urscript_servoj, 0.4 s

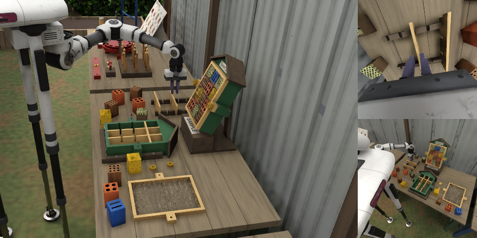R joints -29 99 99 90 81 81 50, 779 -150 872, 0 0 -100, -94 34 0, 15. Torso joints 618. Base. Camera -198 -1605 1730, 49 71 -51, 84 -54 6
servoj([-0.5017, 1.7212, 1.7297, 1.5685, 1.4152, 1.4131, 0.8707])
rq_move(219)
set_torso([0.618])
set_base([0.000, 0.000, 0.0000])

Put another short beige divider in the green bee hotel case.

servoj([-0.5068, 1.6438, 1.8041, 1.5545, 1.4895, 1.3395, 0.8922])
